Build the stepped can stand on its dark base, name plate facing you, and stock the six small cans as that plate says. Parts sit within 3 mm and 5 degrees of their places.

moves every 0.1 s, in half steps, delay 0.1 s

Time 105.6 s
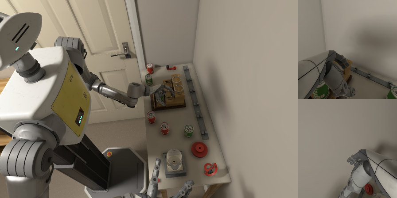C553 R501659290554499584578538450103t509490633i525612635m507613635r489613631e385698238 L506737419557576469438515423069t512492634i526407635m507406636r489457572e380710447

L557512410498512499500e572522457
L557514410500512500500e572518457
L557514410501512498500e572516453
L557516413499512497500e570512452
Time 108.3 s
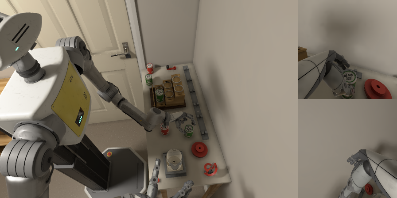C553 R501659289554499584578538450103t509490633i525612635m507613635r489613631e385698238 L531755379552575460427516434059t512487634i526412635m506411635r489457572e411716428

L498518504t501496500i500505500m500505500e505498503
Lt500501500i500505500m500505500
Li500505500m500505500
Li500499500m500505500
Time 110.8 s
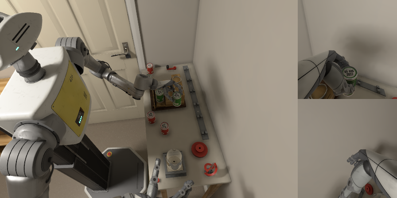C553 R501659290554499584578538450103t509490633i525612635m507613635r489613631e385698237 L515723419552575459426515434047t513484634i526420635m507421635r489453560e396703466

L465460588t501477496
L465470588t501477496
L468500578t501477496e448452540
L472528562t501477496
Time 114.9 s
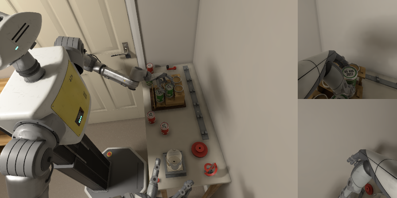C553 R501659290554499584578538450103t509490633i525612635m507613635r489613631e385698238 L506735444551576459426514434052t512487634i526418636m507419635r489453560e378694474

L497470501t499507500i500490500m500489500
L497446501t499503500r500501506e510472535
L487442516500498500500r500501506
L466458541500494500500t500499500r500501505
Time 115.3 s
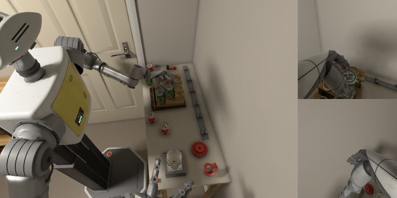C553 R501659290554499584578538450103t509490633i525612635m507613635r489613631e385698238 L506729444551575459426514434069t511493634i526408636m507407635r489455566e379691478

L448484565500490500500r500501504
L437508577501488498500
L434526582501486498500e422482480
L434538582502486501500
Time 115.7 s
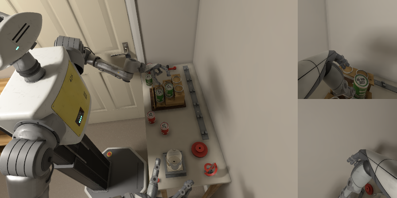C553 R501659290554499584578538450103t509490633i525612635m507613635r489613631e385698237 L497725456554576462430514430069t512492634i526407636m507407635r489456571e368684481

L437540582502486501500
L438542580501486498500
L436544579501486498500
L436548579503486499500
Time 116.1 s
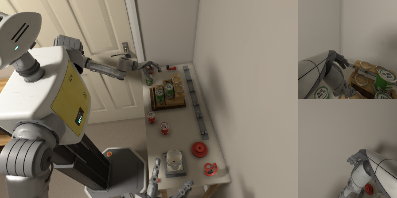C553 R501659290554499584578538450103t509490633i525612635m507613635r489613631e385698238 L484733474557576468438515423069t512492634i526407636m507407635r489456571e354682474

L442548571502488501500
L452548558502490501500
L469542540502492501500
L486532517
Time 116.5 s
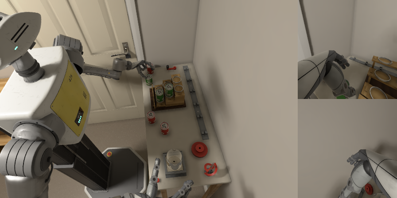C553 R501659290554499584578538450103t509490633i525612635m507613635r489613631e385698238 L472743489559576474444515419069t512492634i526407636m507407635r489456571e346685465

L496520503
L500512500
hold
hold
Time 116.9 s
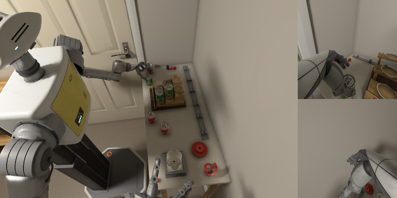C553 R501659290554499584578538450103t509490633i525612635m507613635r489613631e385698238 L470748491560576475445516418069t512492634i526407636m507407635r489456571e347688461

hold
L500516500t500498500i500502500m500504500
L500532500499500497500t501496500i500504500m500505500
L499540502m500505500
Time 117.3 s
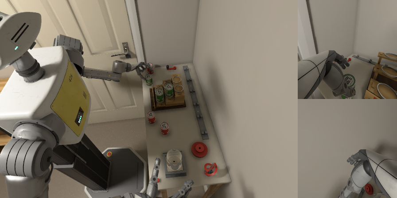C553 R501659290554499584578538450103t509490633i525612635m507613635r489613631e385698238 L470750491560576475445516418068t512492634i526407636m507407635r489456571e347689460

L500540500t501496500i500504500m500505500
L498532499t501496500i500505500m500505500
L500518500t501496500m500505500
Lt501496500i500505500m500505500
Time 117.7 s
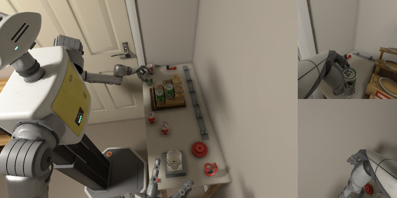C553 R501659290554499584578538450103t509490633i525612635m507613635r489613631e385698238 L470758491560576475446516418056t513486634i526414636m507415635r489456571e351696453

L497502501t500501500i500506500m500505500
Li500506500m500505500
Lt500499500i499501500m500501500
Lt501488499i499503499m500502499r500500499
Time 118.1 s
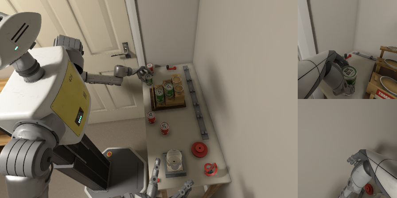C553 R501659290554499584578538450103t509490633i525612635m507613635r489613631e385698238 L470759491560576475446516418051t512487634i526419636m507420636r489456571e351696453

Lt502479497i499506498m500505498r500500497
Lt502476496i499510498m500509497
L500496500t501479496i499511498m500510497r500500497
L500490500t501478496i499513498m500512497r500500497
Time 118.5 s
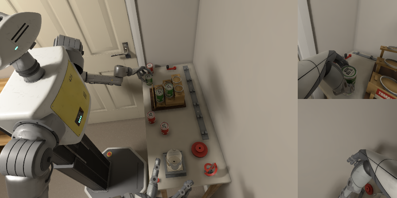C553 R501659290554499584578538450103t509490633i525612635m507613635r489613631e385698238 L470759491560576475446516418048t513483634i526418635m507419635r489456569e351696453

L500480500t501478496r500500497
L498460499t501477496i499512498r500500497e485474528
L499440497t501477496r500499497e480460541
L508422490t501477495r500499497e480452553
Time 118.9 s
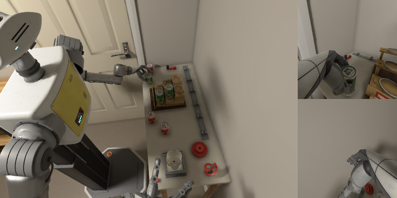C553 R501659290554499584578538450103t509490633i525612635m507613635r489613631e385698238 L470753491560576475446516417047t513483634i526420635m507420635r489456565e348691458

L521412479500500500500t501477495i498511498r500499497e488450559
L537412466t501477495e506456560
L550418455t501477496r500499498e524468556
L560426446t501477496e540482552
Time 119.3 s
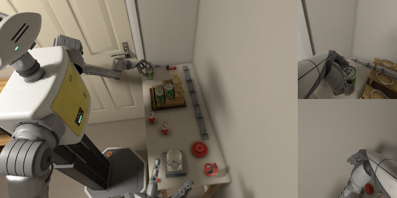C553 R501659290554499584578538450103t509490633i525612635m507613635r489613631e385698238 L476736486560576475446516417047t513483634i526420635m507420635r489455561e349682471

L564434442t501477496i499511498r500499499e553494545
L565438440t501477496e563502539
L566442438t501477495
L568446435498500499500t501477495
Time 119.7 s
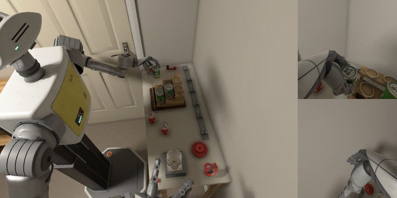C553 R501659290554499584578538450103t509490633i525612635m507613635r489613631e385698238 L488724476560576475446516417047t513483634i526420635m507420635r489454560e358682477

L571450434497500501500t501477496
L571452434t501477496e597526515
L571456434t501477496e602526506
L572462432t501477496e605532492
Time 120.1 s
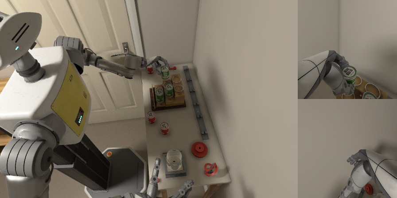C553 R501659290554499584578538450103t509490633i525612635m507613635r489613631e385699238 L503714462560576475446515417047t513483634i526420635m507420635r489454560e376687481

L572474432t501476496e603536479
L562502441t501476496e584538469
L548530454498502499500t501476495e557534463
L525548475t501477495e522526469
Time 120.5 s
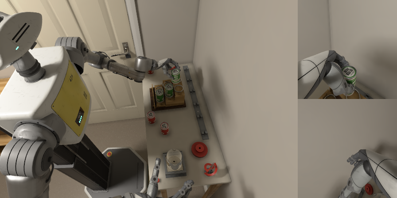C553 R501659290554499584578538450103t509490633i525612635m507613635r489613631e385698238 L519710448560576475446515417047t513483634i526420635m507420635r489454560e397695477

L505552491t501477495e497518476
L496536500t501477495e492510486
L495516502t501477496e497504494
Lt501477496e501500498
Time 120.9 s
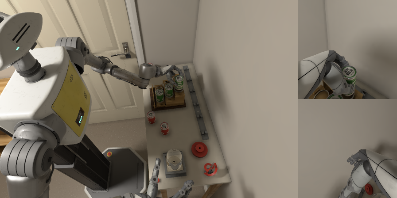C553 R501659290554499584578538450103t509490633i525612635m507613635r489613631e385698237 L522720445560576474446514417047t513483634i526420635m507420635r489454560e398699471

Lt501477496
Lt501477496
L497498501t501476495
Lt501476495m499510497
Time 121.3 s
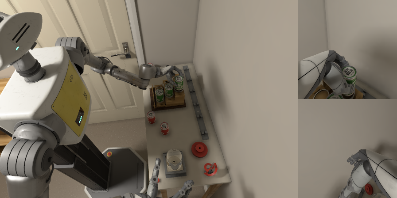C553 R501659290554499584578538450103t509490633i525612635m507613635r489613631e385698238 L522721445560576474446514417047t513483634i526420635m507420635r489454560e398699471

L498502499503498504500t501476495
L497504496504498505500t501477496
L497508496503500504500t501477496
L498512499t501477496
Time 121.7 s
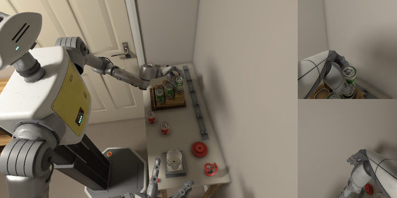C553 R501659290554499584578538450103t509490633i525612635m507613635r489613631e385698238 L522722445558578476446515417047t513483634i526420635m506420635r489454560e399700471

L497512501t501477496
L497512501t501477496
L496508500t501477496
Lt501477496
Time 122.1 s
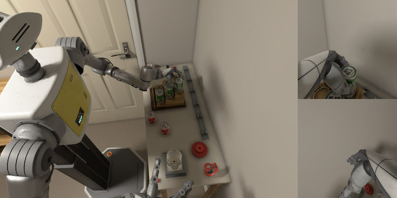C553 R501659290554499584578538450103t509490633i525612635m507613635r489613631e385698238 L522725445558578475446514417047t513483634i526420635m506420635r489454560e398700470

Lt501477496
Lt500477496
Lt500482497i499508499m500508498
Lt500494500i500503500m500503500
L500498500t500501500i500499500m500499500
L500496500
Li500499500m500499500
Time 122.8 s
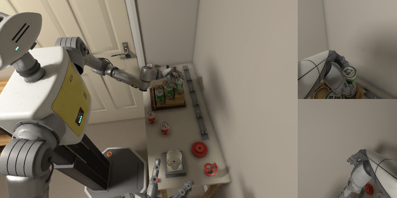C553 R501659290554499584578538450103t509490633i525612635m507613635r489613631e385698238 L522725444558578475446514417050t513485634i526418635m506419635r489454560e398700470

Lt500500499i500499500m500499500
L497496501t500502500i500497500m500497500
L497488501t499506500i500493500m500492500r500501503
L497482501t499508500i500490500m500489500r500502506
L497474501t499505500r500503507e509490512
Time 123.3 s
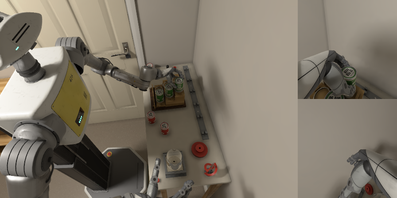C553 R501659290554499584578538450103t509490633i525612635m507613635r489613631e385698238 L522724445558578475446514417057t512488634i526415635m506415635r489454561e398700470

L497468501t500501500r500501506e510488515
L498462499r500500505e513490514
L495460504502500501500r500500503e513488518
L482464529506504510500r500500502
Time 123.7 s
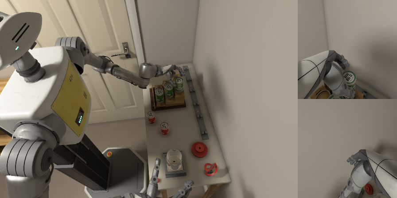C553 R501659290554499584578538450103t509490633i525612635m507613635r489613631e385698238 L522718445558578475446514417069t512492634i526407635m506407635r489456569e400698473

L465474559514506519500
L453494577520508525500
L446512585521510528500e468422569
L446524585521510528500e469420565
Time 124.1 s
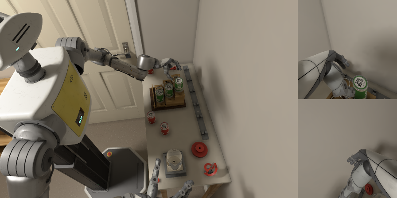C553 R501659290554499584578538450103t509490633i525612635m507613635r489613631e385699237 L516713455548586481441515421069t512492634i526407635m506407635r489456571e398689483

L446528585524510527500e470424554
L447532583526510528500e473432545
L448534581527510526500e475434537
L448534581525508525500e481440531
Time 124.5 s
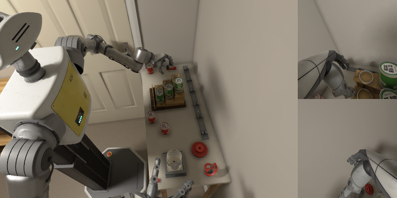C553 R501659290554499584578538450103t509490633i525612635m507613635r489613631e385699237 L504720474528596493432515428069t512492634i526407635m506407635r489456571e391672495

L446536582526508523500e481446526
L447536580527510522500
L448538578529510523500
L448538578529508523500
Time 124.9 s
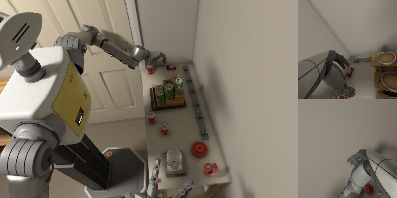C553 R501659290554499584578538450103t509490633i525612635m507613635r489613631e385699237 L491729494510599513424516437069t512492634i526407635m506407635r489456571e386659502

L448540578528508520500e491474509
L448542578528510520500
L449544577529510518500
L454546566526508515500
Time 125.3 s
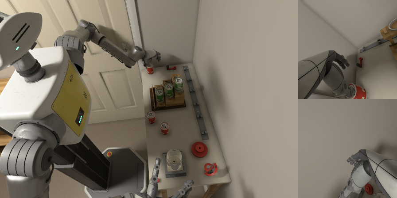C553 R501659290554499584578538450103t509490633i525612635m507613635r489613631e385699237 L481736510498595530418515445069t512492634i526407635m506407635r489456571e384655503

L463544550521506512500
L478534527512502507500
L492524510
L498514499
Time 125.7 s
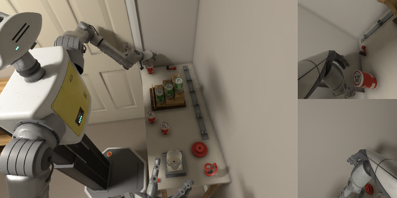C553 R501659290554499584578538450103t509490633i525612635m507613635r489613631e386699237 L473746521491589544414516451069t512492634i526407635m506407635r489456571e382658501

L499506497e504500500
Le504496502
L498498499
hold
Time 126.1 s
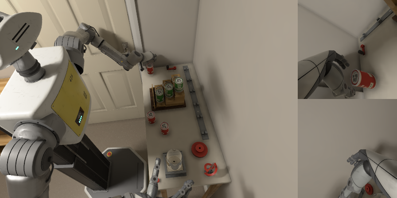C553 R501659290554499584578538450103t509490633i525612635m507613635r489613631e385698237 L474748522491589544414516451069t512492634i526407635m506407635r489456571e383659501

hold
L499512497t500497500i499502500m500502500
L499528497500502500500t501494500i499505500m500505500
L498536499i500505500
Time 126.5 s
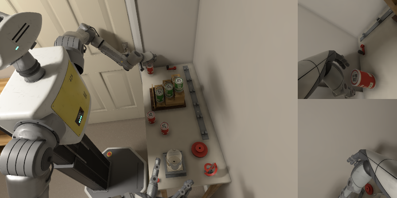C553 R501659290554499584578538450103t509490633i525612635m507613635r489613631e385699238 L474750521491589544414516451066t512490634i526408635m506408635r489456571e383662500

L498536499t501495500i500505500m500505500
L496528498t501496500i500505500m500505500
L496516498t501496500i500505500m500505500
L498506499t501496500i500505500m500505500
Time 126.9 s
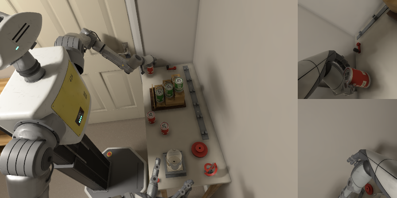C553 R501659290554499584578538450103t509490633i525612635m507613635r489613631e385698237 L473757521491589544414516451053t513484634i525415635m506414635r489456571e383667497

Lt500501500i500505500m501505500
Li500505500m501505500
Lt500497500i500502500m500501500
Lt501486499i500503499m500503499r500500498
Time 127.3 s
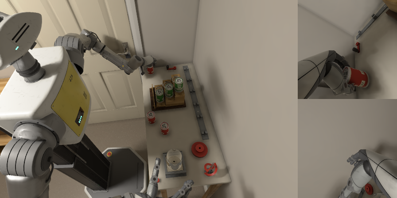C553 R501659290554499584578538450103t509490633i525612635m507613635r489613631e385699238 L474758521491589544414516451049t513485634i526419636m507419635r489456571e383667497

Lt502478497i499507499m499506498r500500497
Lt502477496i499509498m500509497r500500497
L498496499t502478496i499513498m500512497r500500497
L498490499t502479496m500512497r500500497
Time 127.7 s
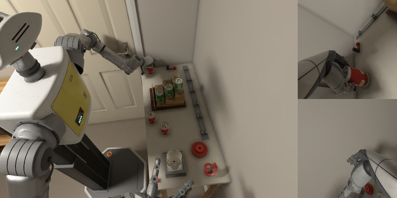C553 R501659290554499584578538450103t509490633i525612635m507613635r489613631e385699237 L473758521491589544414516451046t513481634i526418635m507419635r489456568e383667497

L498482499t502478496r500500497
L498478499t502477495r500500497
L498474495t502477495r500499497e503480511
L505454471500504500500t502477495r500499497e504472514
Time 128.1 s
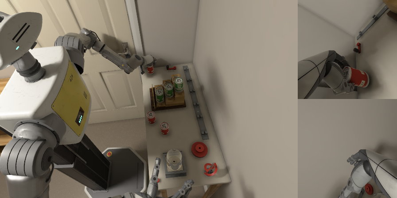C553 R501659290554499584578538450103t509490633i525612635m507613635r489613631e385699237 L473755521491589544414516451046t513481634i526419635m507420635r489456565e383666498

L512436445500506500500t502477495e505466516
L518436421500510500500t502477495r500499498e509478512
L522446407502512501500t502477495e516496504
L524452399501512503500t502477495r500499499e522510498
